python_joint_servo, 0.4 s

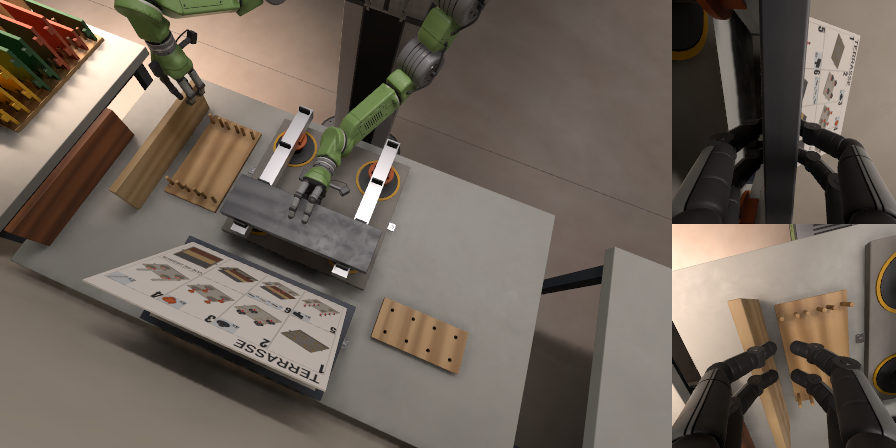R joints 27 -19 79 47 128 138 21, 450 -384 976, 0 0 -100, 17 98 0, 14, tips 18 -15 147, 18 15 147, -18 15 146, -18 -15 147. L joints -28 1 9 62 -110 -38 -46, 640 32 924, 100 0 0, 0 0 100, 14, tips 18 14 145, 18 -16 146, -18 -16 146, -18 14 145. Torso joints 792. Base. Camera 881 189 1691, -33 -8 -94, -39 92 6
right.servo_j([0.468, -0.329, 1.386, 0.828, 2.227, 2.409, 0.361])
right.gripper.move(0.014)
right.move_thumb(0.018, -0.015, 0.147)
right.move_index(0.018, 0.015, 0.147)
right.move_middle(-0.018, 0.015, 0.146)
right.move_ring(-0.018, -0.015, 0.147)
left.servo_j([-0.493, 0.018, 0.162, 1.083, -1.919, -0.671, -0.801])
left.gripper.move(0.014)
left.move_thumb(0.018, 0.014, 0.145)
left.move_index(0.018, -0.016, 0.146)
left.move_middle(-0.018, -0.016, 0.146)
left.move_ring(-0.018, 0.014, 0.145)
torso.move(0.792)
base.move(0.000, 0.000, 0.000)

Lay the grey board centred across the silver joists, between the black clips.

right.servo_j([0.469, -0.331, 1.387, 0.830, 2.227, 2.409, 0.361])
right.move_thumb(0.018, -0.015, 0.146)
right.move_index(0.018, 0.015, 0.146)
right.move_middle(-0.018, 0.014, 0.146)
left.servo_j([-0.494, 0.046, 0.131, 1.052, -1.963, -0.697, -0.737])
left.gripper.move(0.001)
left.move_thumb(0.018, -0.008, 0.134)
left.move_index(0.017, 0.021, 0.124)
left.move_middle(-0.019, 0.020, 0.125)
left.move_ring(-0.019, -0.019, 0.126)
